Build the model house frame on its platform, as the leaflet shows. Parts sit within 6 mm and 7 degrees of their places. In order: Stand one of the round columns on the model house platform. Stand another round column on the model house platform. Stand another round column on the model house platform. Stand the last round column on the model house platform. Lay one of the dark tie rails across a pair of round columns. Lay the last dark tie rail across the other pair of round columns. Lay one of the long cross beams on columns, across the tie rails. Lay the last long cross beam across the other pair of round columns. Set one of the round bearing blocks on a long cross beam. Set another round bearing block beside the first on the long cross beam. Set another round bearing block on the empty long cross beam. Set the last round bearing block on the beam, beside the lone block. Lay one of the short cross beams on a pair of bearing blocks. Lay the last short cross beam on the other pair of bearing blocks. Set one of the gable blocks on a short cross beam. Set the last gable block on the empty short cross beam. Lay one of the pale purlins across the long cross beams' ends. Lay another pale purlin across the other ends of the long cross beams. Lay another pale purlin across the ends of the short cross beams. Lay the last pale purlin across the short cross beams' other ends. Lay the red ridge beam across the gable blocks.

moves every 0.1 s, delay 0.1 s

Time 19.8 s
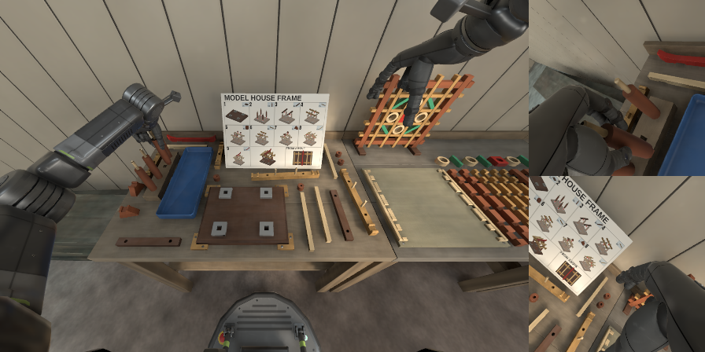C549 R567545341500600500483500598096t515488623i523606624m506606625r490540566l479539560e625533271 L404601378500600500581500442019t515469624i524436625m506435625r490459558l478459552e392566292 E500545

L549488485500519500500t501489497m500505498l500499499e499498500
L547490486500520500500t501488497r500499499e501500501
L545493485499521500500r499498499e501501501
L543494486499520499500e502501501
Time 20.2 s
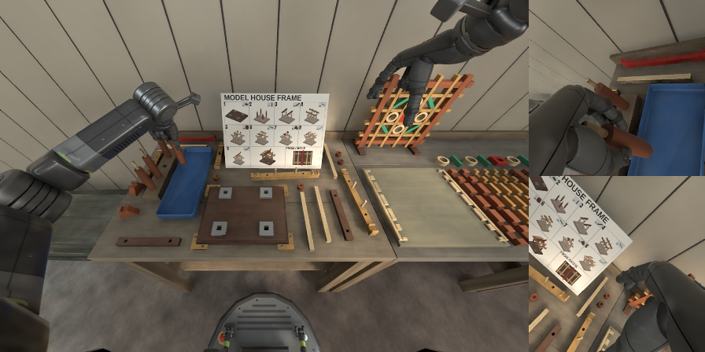C549 R567545341500600500483500598096t515488623i523606624m506606625r490540566l479539560e625533271 L423597373499600500563501423018t515469624i524437625m506435625r490458556l478458551e391565291 E500545

L542497485499520499500e503502502
L541497486500520499500e503502502
L541500485500520500500e503503502
L540500485500520500500
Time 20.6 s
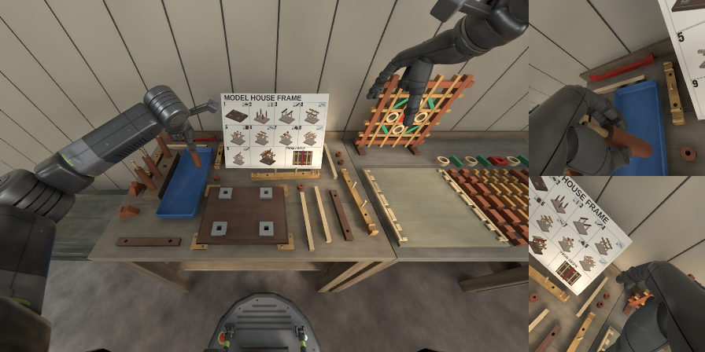C549 R567545341500600500483500598096t515488623i523606624m506606625r490540566l479539560e625533271 L440596367500600500540500408018t515469624i524437625m506435625r490457556l478458551e392566292 E500545

L540501485500520500500
L539500486500520499500
L539500486500520499500
L540499485500520499500
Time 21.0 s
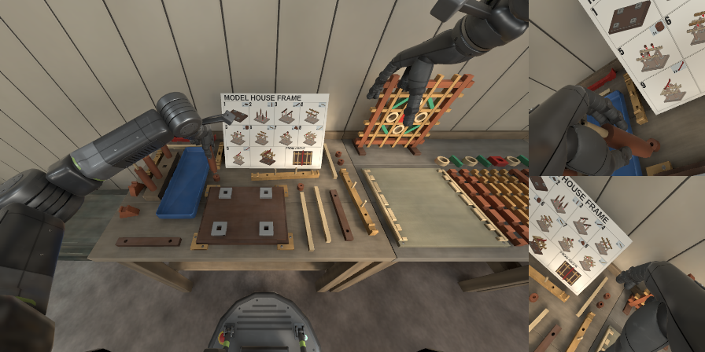C549 R567545341500600500483500598096t515488623i523606624m506606625r490540566l479539560e625533271 L455597362499600500514500401018t515469624i524437625m506435625r490457556l478458551e395567293 E500545

L541500484500520500500
L542500484500520500500e513500509
L544501483500520500500
L545500483500520499500
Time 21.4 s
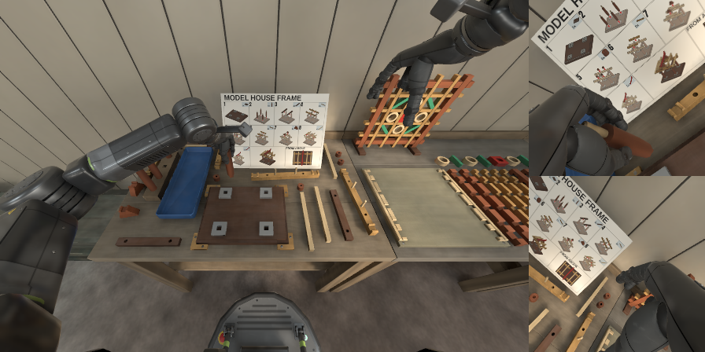C549 R567545341500600500483500598096t515488623i523606624m506606625r490540566l479539560e625533271 L472597356499600500486500401018t515469624i524437625m506435625r490457556l478458551e399569296 E500545

L548502482500520499500
L550502482500520499500
L548504482500517500500
L542505484500514500500
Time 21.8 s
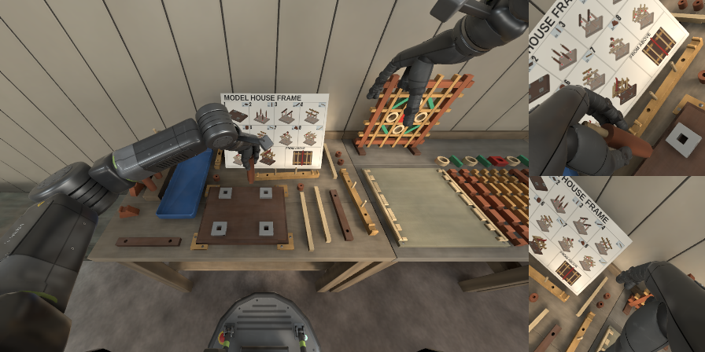C549 R567545341500600500483500598096t515488623i523606624m506606625r490540566l479539560e624533271 L491598349500600500460500408018t515469624i524437625m506435625r490457556l478458551e407570301 E500545

L528508488500509500500e516503506
L514510493
L504507497500502499500
hold
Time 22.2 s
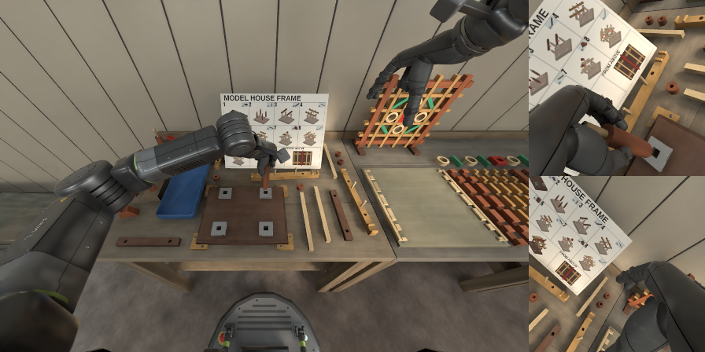C549 R567545341500600500483500598096t515488623i523606624m506606625r490540566l479539560e624533271 L501602346499600500451499413018t515469624i524437625m506435625r490457556l478458551e414571304 E500545

hold
hold
hold
hold
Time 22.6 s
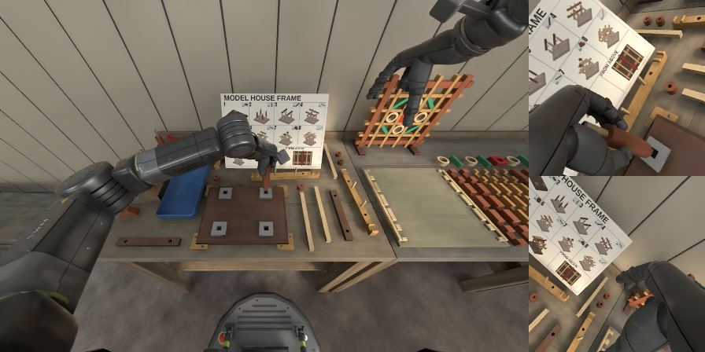C549 R567545341500600500483500598096t515488623i523606624m506606625r490540566l479539560e624533271 L501603346500600500450500413018t515469624i524437625m506435625r490457556l478458551e414572304 E500545

L498499499
hold
L498499499
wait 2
L499499499
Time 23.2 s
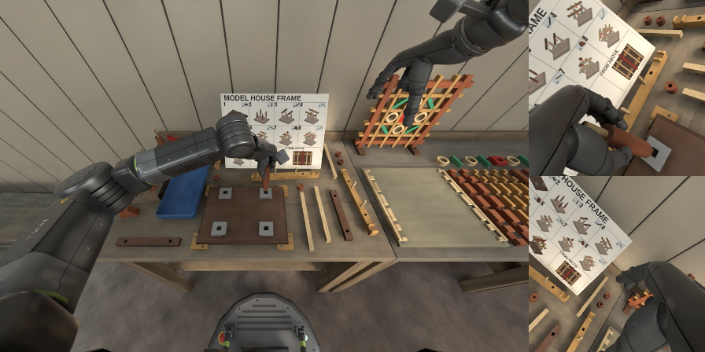C549 R567545341500600500483500598096t515488623i523606624m506606625r490540566l479539560e624533271 L501603346500600500450500413018t515469624i524437625m506435625r490457556l478458551e414572303 E500545

L499500499
L498503498
L498506497501499498500
L498507497
L499505498
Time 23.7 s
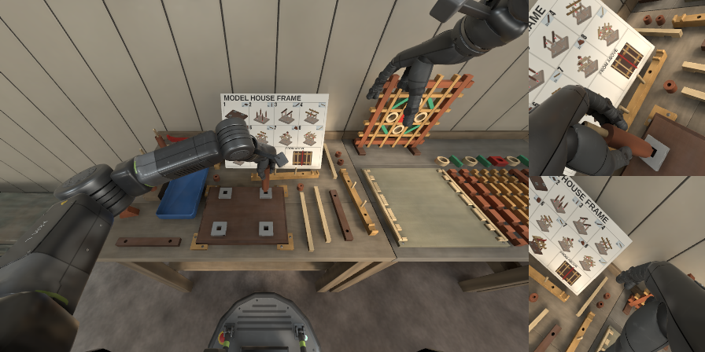C549 R567545341500600500483500598096t515488623i523606624m506606625r490540566l479539560e624533271 L501605345501600500451501413018t515469624i524437625m506435625r490457556l478458551e413573303 E500545

L499505499
L500506499
L499508499
L499508499
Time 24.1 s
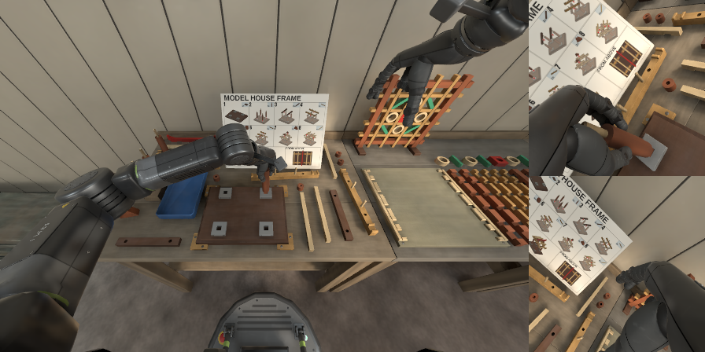C549 R567545341500600500483500598096t515488623i523606624m506606625r490540566l479539560e624533271 L501607345502600500451501413018t515469624i524437625m506435625r490457556l478458551e413575302 E500545

L499508499
L499506499
L499504499
hold
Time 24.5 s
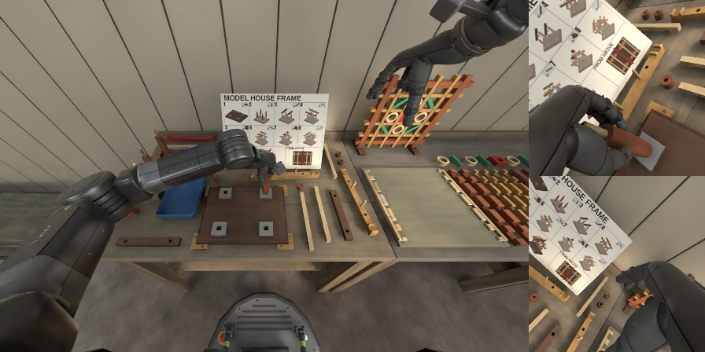C549 R567545341500600500483500598096t515488623i523606624m506606625r490540566l479539560e624533271 L501610345502600500451501413018t515469624i524437625m506435625r490457556l478458551e413577301 E500545

hold
Lt501494498i500503499m500502499
Lt500501500i500500501m500500501
Li500499500m500499500
Lt500501500i500498500m500498500
Lt500502500i500498499m500498499
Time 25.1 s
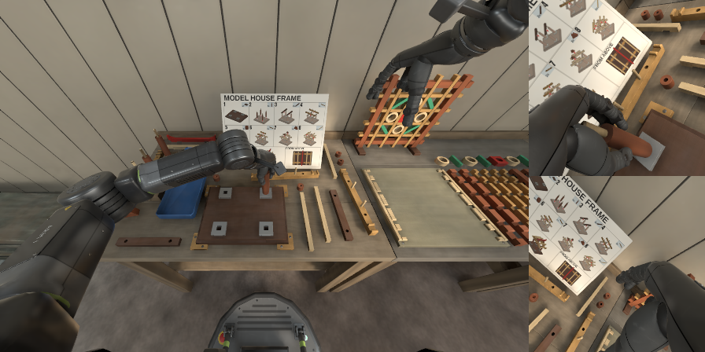C549 R567545341500600500483500598096t515488623i523606624m506606625r490540566l479539560e624533271 L501611345502600500451501413021t515471624i524436626m506434625r490457556l478458551e413577301 E500545

Lt500503500i500497500m500497500
Lt500509500i500492500m500492500r500502504l501502502
Lt500510500i500491500m500492501r500501504l500501503
Lt500507500m500495501r500502507l501502505
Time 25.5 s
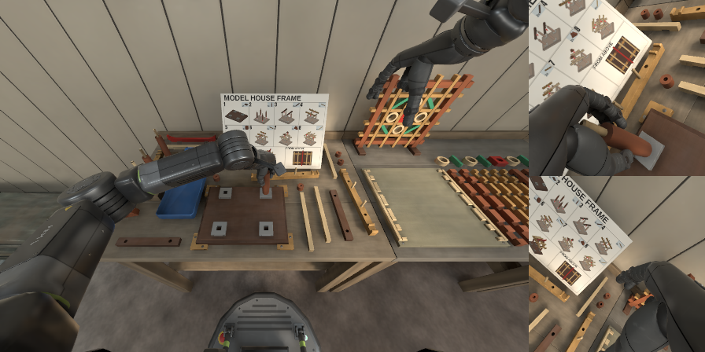C549 R567545341500600500483500598096t515488623i523606624m506606625r490540566l479539560e624533271 L501611345502600500451501413029t515475625i524431625m506430625r490458556l478459552e413577301 E500545

Ll500501504
Lr500500504
Lr500500502l500500502
L499491499r500500502
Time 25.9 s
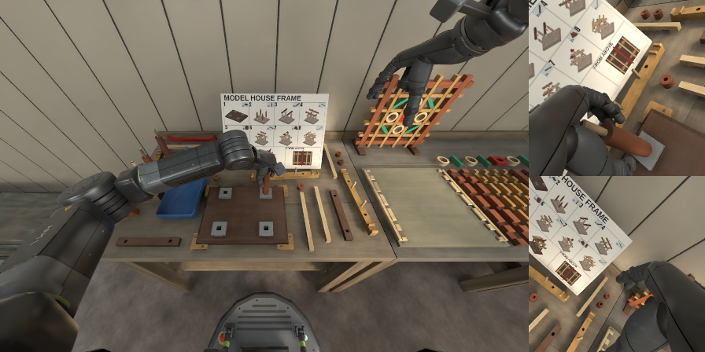C549 R567545341500600500483500598096t515488623i523606624m506606625r490540566l479539560e624533271 L501611345502600500451501413042t515481625i524425625m506425626r490459563l478461557e413577301 E500545

L499478499l501500502
L496466501500501500500r500500502
L491462504500502500500
L479465511500503500500
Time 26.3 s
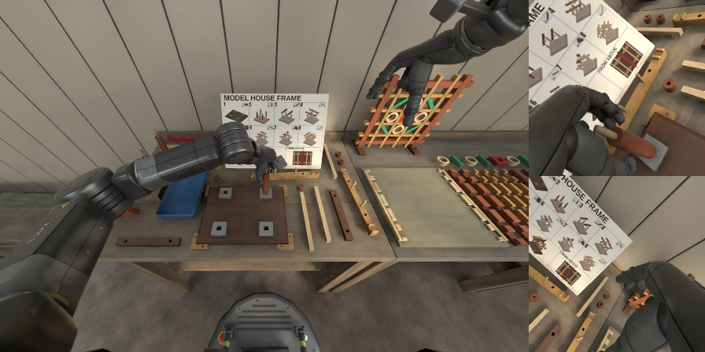C549 R567545341500600500483500598096t515488623i523606624m506606625r490540566l479539560e624533271 L501604345502600501450501413042t515482625i524425625m506425626r490459565l479461559e413574302 E500545

L466472518500505500500e478481495
L454481522500506500500
L449488523500506500500
L447492521500506500500
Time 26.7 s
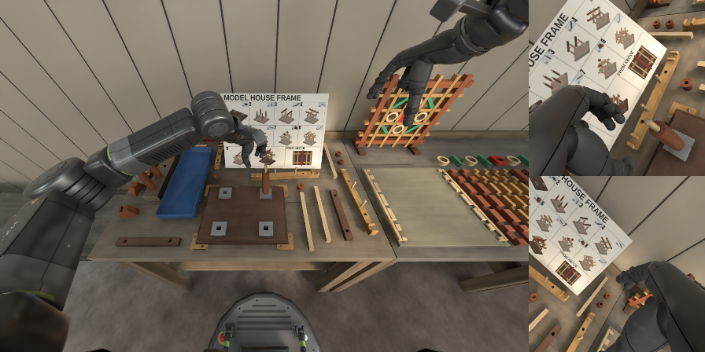C549 R567545341500600500483500598096t515488623i523606624m506606625r490540566l479539560e624533271 L489593351501600500445501416042t515482625i524425625m506425626r490459566l479461559e405567301 E500545

L446493518500506500500
L445493514500507500500
L444492509500507501500
L444491505500507501500
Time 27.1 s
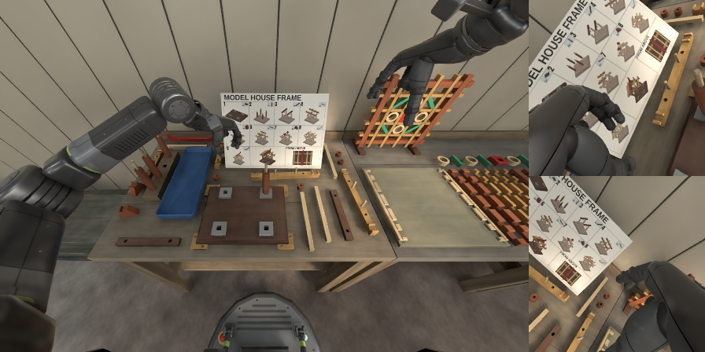C549 R567545341500600500483500598096t515488623i523606624m506606625r490540566l479539560e625533271 L468590359501600500438501421042t515482625i524425625m506425626r490459566l479461559e394566293 E500545

L443491502500507500500
L443493501500508500500e478493479
L442496502500508500500
L443496504500508501500
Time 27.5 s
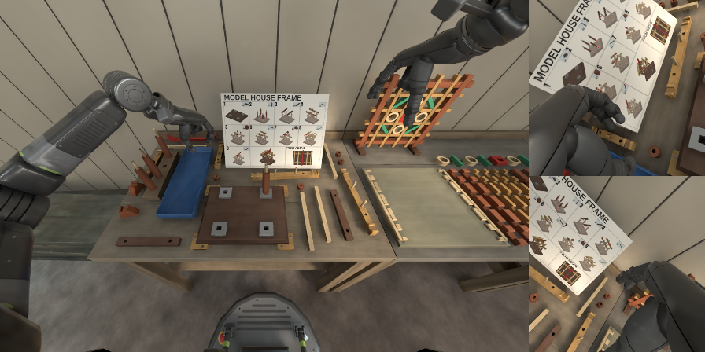C549 R567545341500600500483500598096t515488623i523606624m506606625r490540566l479539560e625533271 L447587361501600500431501428042t515482625i524425625m506425626r490459566l479461559e385564285 E500545

L443494505499507501500
L445489506500507501500
L445484506500507500500
L446486505500507500500
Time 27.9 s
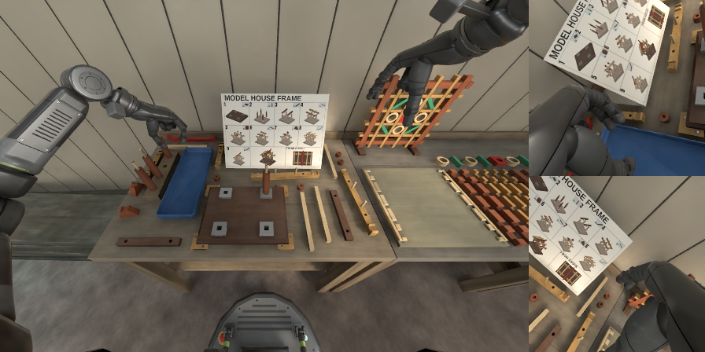C549 R567545341500600500483500598096t515488623i523606624m506606625r490540566l479539560e625533271 L424585363501600499424500435042t515482625i524425625m506425626r490459566l479461559e381562281 E500545

L446489505500507501500
L450501504500506501500
L458515503500505501500
L469531502500505501500
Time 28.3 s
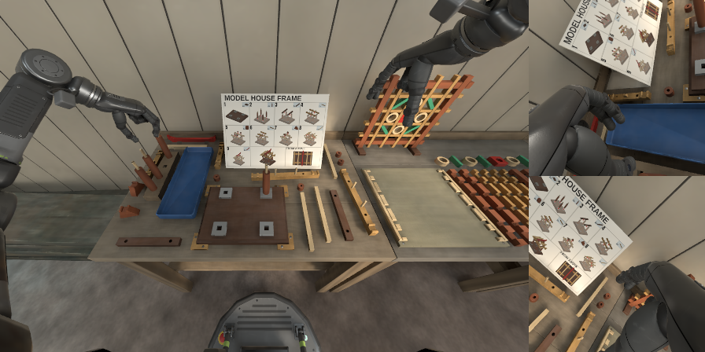C549 R567545341500600500483500598096t515488623i523606624m506606625r490540566l479539560e625533271 L403582365501600499418500442042t515482625i524425625m506425626r490459566l479461559e381559282 E500545

L480543501500505501500e502511501
L490544500e500513498
L495539499500502501500
L499525499
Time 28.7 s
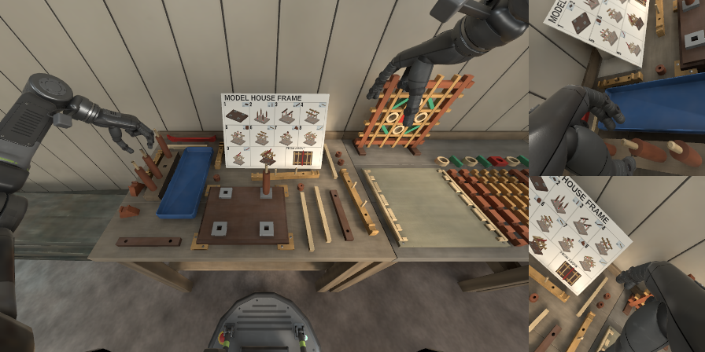C549 R567545341500600500483500598096t515488623i523606624m506606625r490540566l479539560e625533271 L394597366500600499415500447042t515482625i524425625m506425626r490459566l479461559e382562282 E500545

L501511499
hold
L500498499
hold
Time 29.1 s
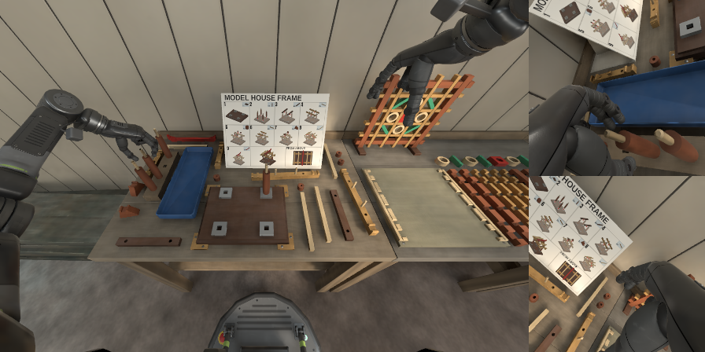C549 R567545341500600500483500598096t515488623i523606624m506606625r490540566l479539560e625533271 L394604366500600499414499448042t515482625i524425625m506425626r490459566l479461559e382565282 E500545

L500499499
L502505499501500499500
L502511499
L501516499
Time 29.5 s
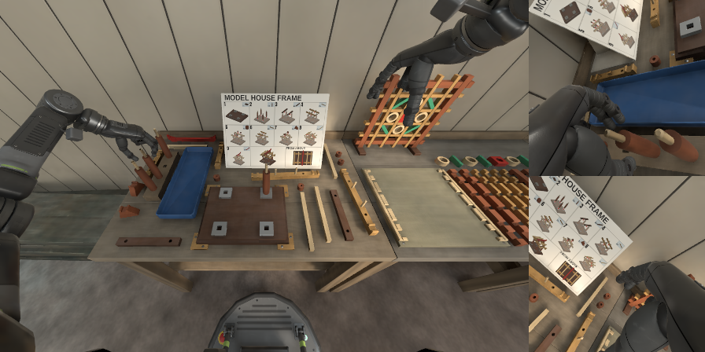C549 R567545341500600500483500598096t515488623i523606624m506606625r490540566l479539560e625533271 L394604366500600500415500448042t515482625i524425625m506425626r490459566l479461559e382565281 E500545

L501516499
L501513499
L501509499
L500504499
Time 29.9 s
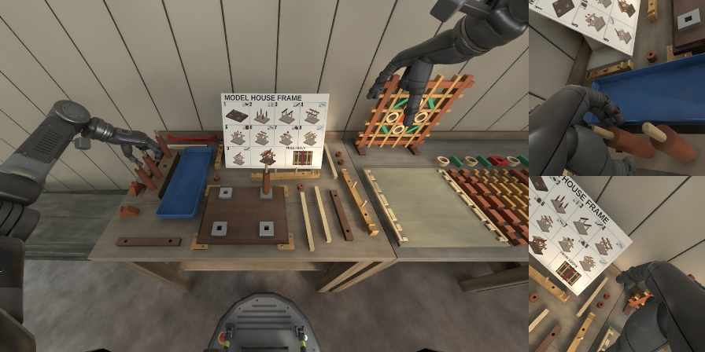C549 R567545341500600500483500598096t515488623i523606624m506606625r490540566l479539560e625533271 L394611366500600500415500448042t515482625i524425625m506425626r490459566l479461559e382568281 E500545

hold
hold
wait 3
L502498499
hold
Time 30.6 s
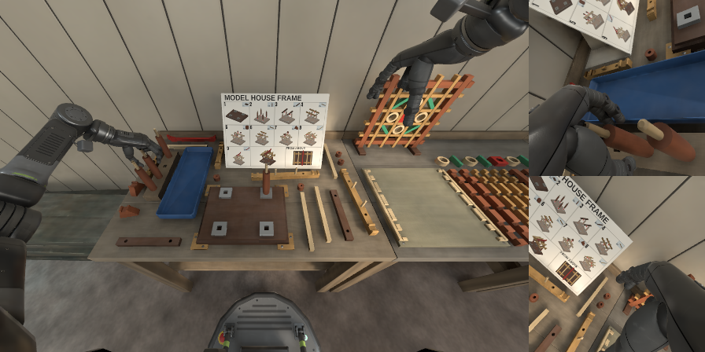C549 R567545341500600500483500598096t515488623i523606624m506606625r490540566l479539560e625533271 L394612366500600500415500448042t515482625i524425625m506425626r490459566l479461559e382569281 E500545

hold
hold
Lt500497500i500502500m500504500
Lt500495500i500505500m500506500
Lt500495500m500506500
